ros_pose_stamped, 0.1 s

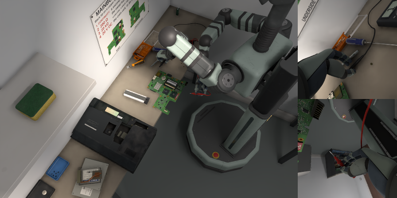R 169 214 823, -32 94 -12, -67 -31 -68, 5, tips 12 29 104, 20 46 105, 5 47 105, -8 35 47. L 475 171 772, 0 -1 -100, -98 -22 0, 20, tips 13 -24 105, 20 -56 105, 5 -56 105, -8 -34 56. Base. Camera -184 821 1971, 38 -30 -87, -67 -74 -4
right_pose: {position: {x: 0.1695, y: 0.2141, z: 0.8234}, orientation: {x: -0.726, y: 0.182, z: 0.362, w: 0.557}}
right_gripper: {position: 0.0050}
right_thumb: {thumb_x: 0.0122, thumb_y: 0.0288, thumb_z: 0.1043}
right_index: {index_x: 0.0202, index_y: 0.0462, index_z: 0.1051}
right_middle: {middle_x: 0.0051, middle_y: 0.0466, middle_z: 0.1053}
right_ring: {ring_x: -0.0083, ring_y: 0.0355, ring_z: 0.0471}
left_pose: {position: {x: 0.4750, y: 0.1705, z: 0.7717}, orientation: {x: 0.781, y: -0.625, z: 0.002, w: 0.004}}
left_gripper: {position: 0.0196}
left_thumb: {thumb_x: 0.0126, thumb_y: -0.0235, thumb_z: 0.1049}
left_index: {index_x: 0.0197, index_y: -0.0558, index_z: 0.1051}
left_middle: {middle_x: 0.0053, middle_y: -0.0557, middle_z: 0.1052}
left_ring: {ring_x: -0.0083, ring_y: -0.0339, ring_z: 0.0557}
base: {forward: 0.0000, left: 0.0000, turn_left: 0.000}

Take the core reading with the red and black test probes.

right_pose: {position: {x: 0.1695, y: 0.2139, z: 0.8235}, orientation: {x: -0.726, y: 0.182, z: 0.362, w: 0.556}}
right_gripper: {position: 0.0000}
right_thumb: {thumb_x: 0.0136, thumb_y: 0.0398, thumb_z: 0.1008}
right_index: {index_x: 0.0188, index_y: 0.0418, index_z: 0.1039}
right_middle: {middle_x: 0.0051, middle_y: 0.0407, middle_z: 0.1022}
left_pose: {position: {x: 0.4737, y: 0.1710, z: 0.7599}, orientation: {x: 0.780, y: -0.626, z: 0.002, w: 0.003}}
left_gripper: {position: 0.0200}
left_thumb: {thumb_x: 0.0128, thumb_y: -0.0233, thumb_z: 0.1049}
left_index: {index_x: 0.0197, index_y: -0.0560, index_z: 0.1051}
left_middle: {middle_x: 0.0053, middle_y: -0.0559, middle_z: 0.1050}
